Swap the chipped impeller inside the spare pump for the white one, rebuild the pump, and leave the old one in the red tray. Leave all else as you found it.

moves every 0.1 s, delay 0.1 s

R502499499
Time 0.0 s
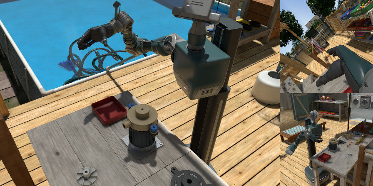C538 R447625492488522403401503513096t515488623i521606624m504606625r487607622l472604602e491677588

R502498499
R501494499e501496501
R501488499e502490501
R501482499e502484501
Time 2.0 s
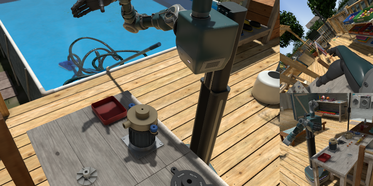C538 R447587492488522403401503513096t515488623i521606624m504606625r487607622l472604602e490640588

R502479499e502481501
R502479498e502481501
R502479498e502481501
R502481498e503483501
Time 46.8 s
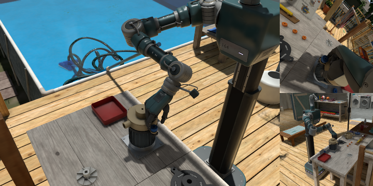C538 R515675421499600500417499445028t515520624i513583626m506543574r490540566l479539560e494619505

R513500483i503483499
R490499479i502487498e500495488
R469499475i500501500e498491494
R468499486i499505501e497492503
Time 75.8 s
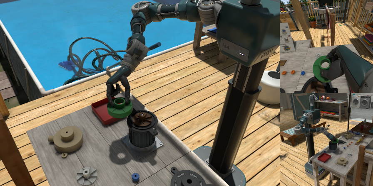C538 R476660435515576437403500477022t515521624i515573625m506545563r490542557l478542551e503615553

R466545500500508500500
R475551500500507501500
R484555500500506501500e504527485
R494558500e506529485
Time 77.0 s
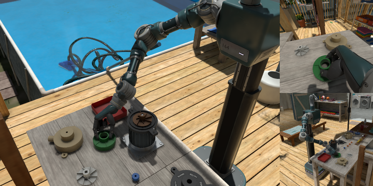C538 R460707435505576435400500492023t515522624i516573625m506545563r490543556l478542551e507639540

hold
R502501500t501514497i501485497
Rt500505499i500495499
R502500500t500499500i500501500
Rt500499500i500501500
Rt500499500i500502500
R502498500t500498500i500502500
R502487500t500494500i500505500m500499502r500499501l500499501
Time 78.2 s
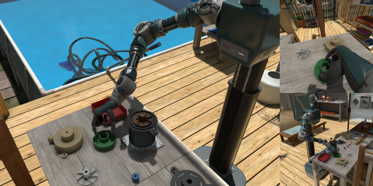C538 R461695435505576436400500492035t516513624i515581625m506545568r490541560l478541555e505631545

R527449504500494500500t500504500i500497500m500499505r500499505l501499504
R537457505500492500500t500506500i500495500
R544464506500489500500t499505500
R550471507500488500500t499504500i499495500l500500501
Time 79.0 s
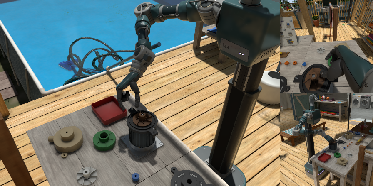C538 R490667440520576439405500468023t515520624i515573625m506543574r490540566l479539560e507617559

R515505501t500500501i500499500m500500501r500501500l501500500e501497503
R506507500t500507499i500493499m500500499r500500499l500500499
Rt499498500i499504500m500500501r500500501l500500501
hold
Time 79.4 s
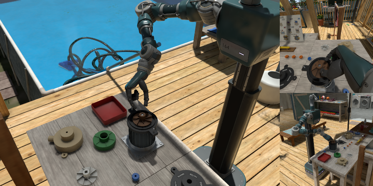C538 R498668441524576440407500463017t515523624i516568625m506543574r490541565l479539559e508616560

hold
R504506492500499500500
R507513485t500502500i500498500
R509517482t500508500i500493500
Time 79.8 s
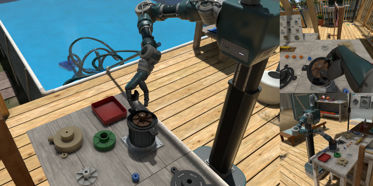C538 R498669440524576440407500462020t515522624i515572625m506543574r490540566l478539560e508617560

R507515486t500510501i500490501
R505509492t500502500i500498500l501500499
Rt501507498i501492498m500500498r500500498l501500498
Rt501514495i502485495m500500497r500500497l501500497
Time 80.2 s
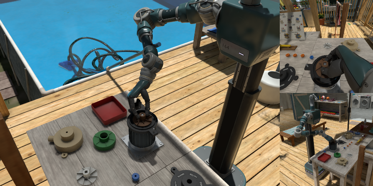C538 R501675434525576440408500462011t515529625i515566626m506543574r490540566l479539560e506623554

Rt502518494i503482494m500500497r500500497
Rt502516495m500500497r500500497l501500497
R502497500t502517495i503481494m500500497r500500497
R502487500m500500497r500500497l500500498
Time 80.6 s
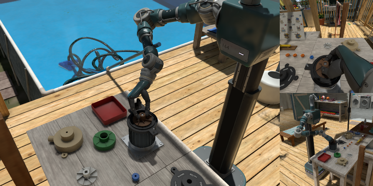C538 R501675434525576440408500462008t515531623i516565625m506544571r490540563l479539557e506623554

R502476500500500500500m500500497r500500497l500500498
R499466504500501500500
R493463510500504500500m500500497r500501497l500501498
R481475523500509500500
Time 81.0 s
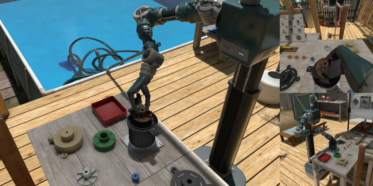C538 R501667435524576440407500462008t515531624i515564625m506544567r490540559l479539554e506620555

R472494534500513500500m500500497l500501498
R466510540500516500500e516483528
R465517541500517500500m500501498r499501499l500501499
R465520540500516500500
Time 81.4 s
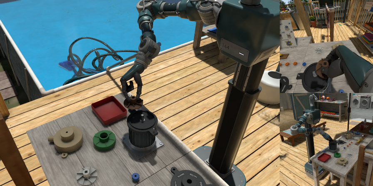C538 R489662447514576437402500478008t515531624i515564625m507544564r491541557l479540552e510613565

R466521540500516500500
R465521540500516500500r500502499l500501500
R466522540501517500500
R468527537501516500500
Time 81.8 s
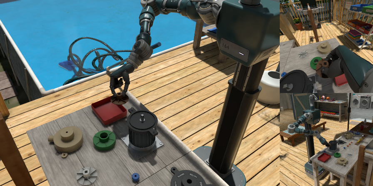C538 R474671463500576435400500501009t515531624i515564625m507545563r490542556l478541551e515609571

R472534532500514501500
R479542524500510501500
R487546515500506500500
R495539507500503500500e497517492
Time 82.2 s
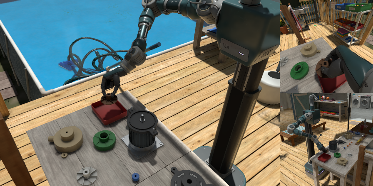C538 R462685477487576437402500520009t515531624i515564625m507545563r490543556l478542551e517612572

R499527503500502500500e497512493
R501512500
hold
hold
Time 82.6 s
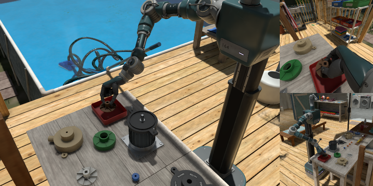C538 R460697479486576437403500523009t515531624i515564625m507545563r490543556l478542551e516617569

hold
R501499500
R501500500
R499506503502500501500
R497513505
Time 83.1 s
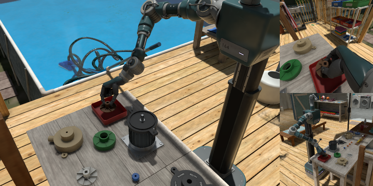C538 R460697479485576437403500523009t515531624i515564625m507545563r490543556l478542551e516617569

R497521505502500501500
R499526503
R501523501
R502516500
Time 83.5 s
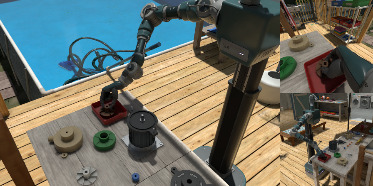C538 R458706481485578439403499523009t515531624i515564625m507545563r490543556l478542551e516622567

R501506500
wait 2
R501501500t500513496i502486495
R501499500t500504499i501495499
Rt500499500i500501500
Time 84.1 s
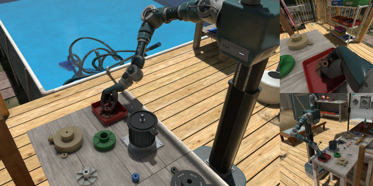C538 R458709481484577439403498523009t516531624i516564625m507545563r490543556l478542551e516624566

Rt500499500i500501500
Rt500499500i500502500
R502497499t500498500i500502500
R502489497t500494500i500505500m500500502r500499501l500499501
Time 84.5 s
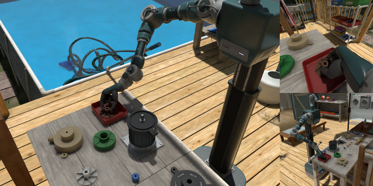C538 R458709481485578439403499523012t516528624i516567625m507545563r490543556l478542551e516624566

R500481492500499500500m500499506r500499502l500500503
R497479476501497500500t499496500r500498506l500499504
R495481458501494500500i499501500m500500506r500499504l501498506e485503481
R493486444501493500500m500500506r500499506e481510470
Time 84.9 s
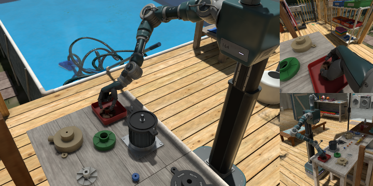C538 R457701472487578439402499519020t515523624i515571625m507544569r490541561l478540556e513623563

R492490441501492500500t500499500r500499505l500500502e481512466
R492494441500492500500r500499503l500500502e482514461
R492495442500492500500r500500502e482512459
R492497441501492500500m500500501e483510455
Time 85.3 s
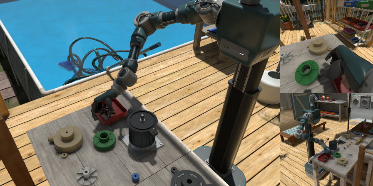C538 R454699448494579438400499508020t515522624i515572625m507544573r490540565l478540559e505628548

R493497440501492500500l501499501e484508452
R493497440501492500500e486505450
R492498441501492500500e488502448
R492499441500492500500e490500445
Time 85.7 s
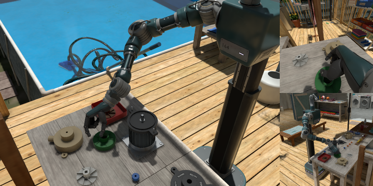C538 R450698423502580439400500496020t515522624i515572625m507543574r490540566l479539560e499631527

R492500442500493500500e493498443
R493502447501493500500
R494503454501494500500
R497506470
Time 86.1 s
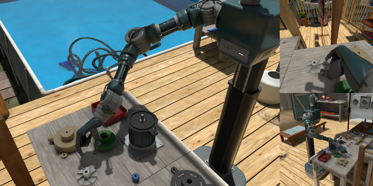C538 R447699404508580441401500486020t515522624i515572625m507543574r490540566l479539560e497630510

R500508486500499501500
R501506497
hold
R502500500500500500500
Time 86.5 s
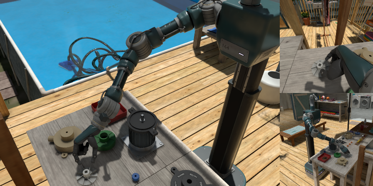C538 R446702398509580441401500485020t515522624i515572625m507543574r490540566l479539560e499631500

hold
hold
R502504496
R502510491
R503514487
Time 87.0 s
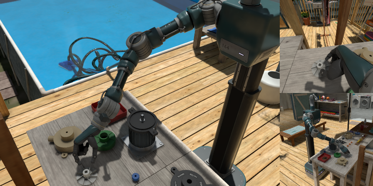C538 R446703397509580441401500485020t515522624i515572625m507543574r490540566l479539560e500632497

R503514486t500502500i500497500
R502512489t500507500i501492500
R502509492t500503500i501496500
R502505496t500506499i501494499m500500499r500500499l500500499
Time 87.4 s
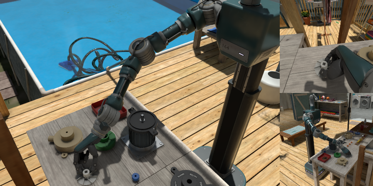C538 R447708392509580441401500484016t515524624i515568625m507543574r490540566l479539560e502634491

Rt501512497i501488496m500500497r500500497l500500497
Rt501519495i502482494l501500497
Rt501514496i502486496m500500497r500500497
Rt501514496m500500497r500500497l501501497
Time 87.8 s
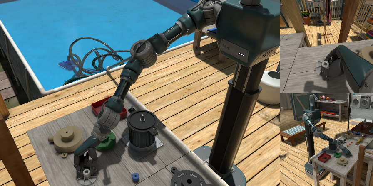C538 R447710391509580441401500484009t515529623i516563624m507544571r490540563l479539557e504635489

R502497500t501515496i502485496m500500497
R503486501i502484495m500500497r500500497l500500498
R505472503500499500500t501516496m500500497r500500497l500500498e488484516
R512458509499497500500t502517495i502483494m500500497l500500498e481477529
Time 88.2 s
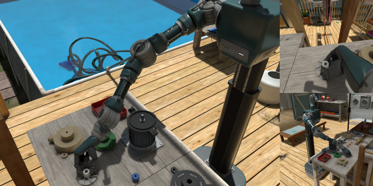C538 R447706391509580441401500484009t515530624i516563625m507544568r490540560l479539554e501633492

R521452516500495500500t502519495i502482494m500500497r500501498l500501498e481474541
R530453523500494500500m500500497r500501498e484476547
R535457526500493500500t502518494m500501498l500501499e488477547
R538463529500491500500e492478546
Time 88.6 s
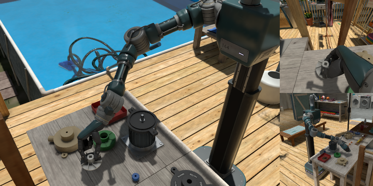C538 R454690397512580441402499479008t515530624i515564625m507544564r490541558l479540552e496625506

R540467530500490499500r499501499l500501499e496480545
R542470532500490499500e499480544
R543472532500490500500e502481542
R544474533501490500500r500502499e504480541
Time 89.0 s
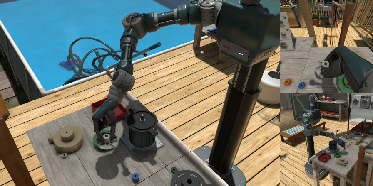C538 R469676409519580442405499468009t515530624i515564625m507545563r490542556l478541551e494617525

R544475533500490500500
R544477534500490499500
R544479534500490499500
R541485531501491500500
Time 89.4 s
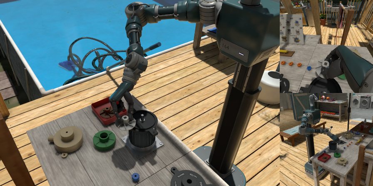C538 R486666423526580445410499456009t515530624i515564625m507545563r490543556l478542551e496610542

R536493526501492500500e511488527
R523504516500494499500e508495516
R511510506
R504510501
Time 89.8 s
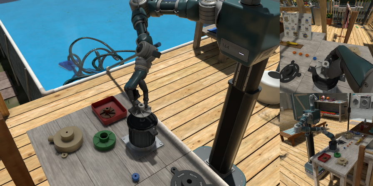C538 R500662434531580449415499447009t515530624i515564625m507545563r490543556l478542551e501606552

hold
hold
hold
hold
R501505498500499501500
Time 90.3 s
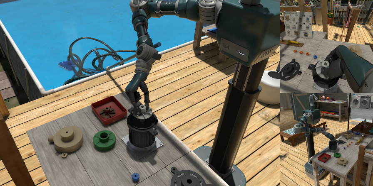C538 R501665434533580449416500446009t515530624i515564625m507545563r490543556l478542551e501608553

R500510497499499502500
R501513498
R502510499
R502505500
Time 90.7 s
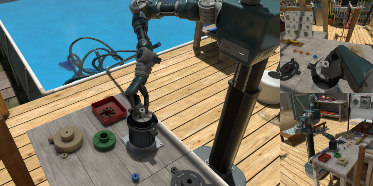C538 R501669434532580449416498445009t515530624i515564625m507545563r490543556l478542551e501610552

hold
hold
R501506500
R501512500
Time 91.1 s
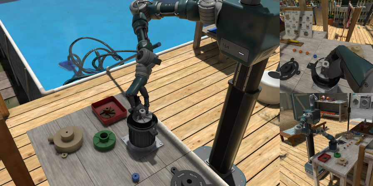C538 R501671434532580448416498445009t515530624i515564625m507545563r490543556l478542551e501611552

R501514499
R501512499500500501500
hold
R501503500
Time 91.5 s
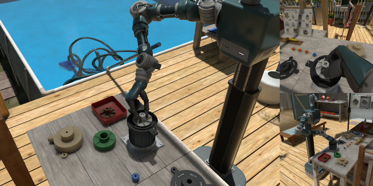C538 R501675434531580448416498445009t516530624i515563625m507545563r490543556l478542551e502614551

Rt499518494
hold
Rt499514496i502486496
R501501500t500505499i501495499
R501500500t500499500i500501500
Rt500499500i500501500
Rt500499500i500502500
R502499500t500498500i500502500
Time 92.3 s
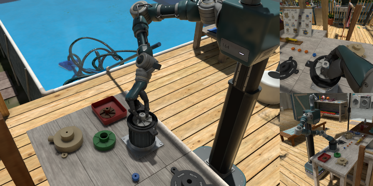C538 R500675434531580448416498445012t516528624i515564625m507545563r490543556l478542551e502614551

R502498500i500502500
R501493500t500493500i500508500m500499504r500499502l500499501
R498489501500502500500t499488500i499513500m500499507r500498506l501498505
R486493503499506499500t499488500i500512500m500499507r500499504l500499504
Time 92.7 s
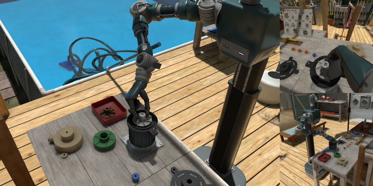C538 R500674434531580448416498446019t516523624i515570625m507544565r490543557l478541552e502613551

R472501506498510499500m499500506r500497504l500499503e502498505
R459507510497514499500i500503500m499500504r500498504l500500502e503501504
R452510511497517499500
R450514511497518498500m500500502l501500502
